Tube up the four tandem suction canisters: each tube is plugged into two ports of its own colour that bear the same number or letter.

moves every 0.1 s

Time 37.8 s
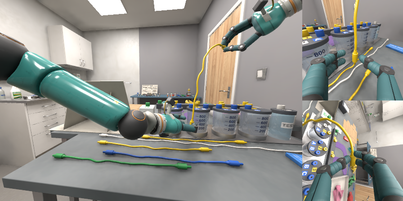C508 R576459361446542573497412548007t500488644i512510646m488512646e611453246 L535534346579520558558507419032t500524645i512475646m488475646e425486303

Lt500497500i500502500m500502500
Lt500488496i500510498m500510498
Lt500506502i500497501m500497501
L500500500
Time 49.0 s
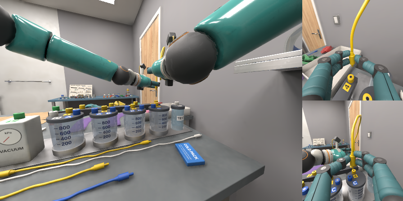C508 R509487351493494600600499507006t500488644i512510646m488512646e574453270 L506500399561515577577508437007t500512644i512488646m488487646e420470303

R504523506496503498500 L503523504
R503515503 L500514501
R501509502499501500500 L500508499
R501504501
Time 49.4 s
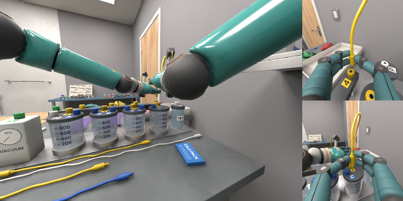C508 R510495352496498600600497504006t500488644i512510646m488512646e573457272 L506507400560516578578509438007t500512644i512488646m488487646e422475303

L500501500
hold
R500500500
L500500500
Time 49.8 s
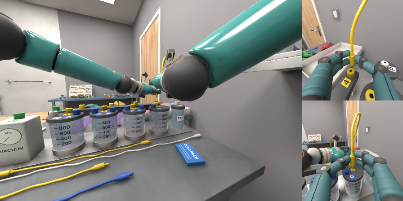C508 R511495352496498600600497504006t500488644i512510646m488512646e573457272 L506508400560516578578509438007t500512644i512488646m488487646e422475303

L499503501
L498506502500500499500
L498508502
L497509502
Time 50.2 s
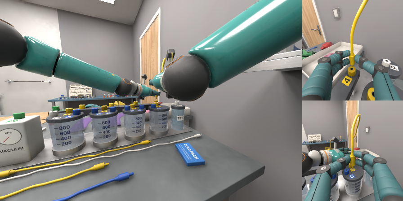C508 R511495353496498600600497504006t500488644i512510646m488512646e573457272 L506511401561516578578508438007t500512644i512488646m488487646e422478303

L498508501
L499508500
L500507500
L500508500
